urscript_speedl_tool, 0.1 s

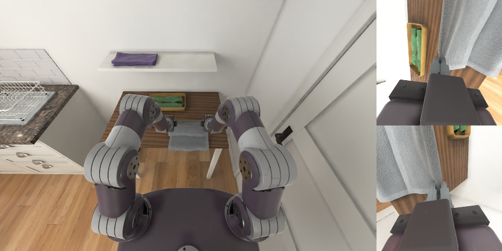R 109 692 568, -11 70 71, 0 -71 70, 11. L -101 696 569, 12 71 69, -1 70 -72, 5. Base. Head 0 52. Camera 845, 0 79 61, 100 0 0

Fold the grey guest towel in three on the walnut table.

speedl(in_tool([0.003, -0.048, -0.029, 0.03, 0.00, 0.00]), a=5) # right
rq_move(235) # right
speedl(in_tool([0.005, 0.048, -0.027, -0.04, 0.01, 0.01]), a=5) # left
rq_move(245) # left
set_base([0.000, 0.000, 0.00])
set_head([0.00, 0.00])
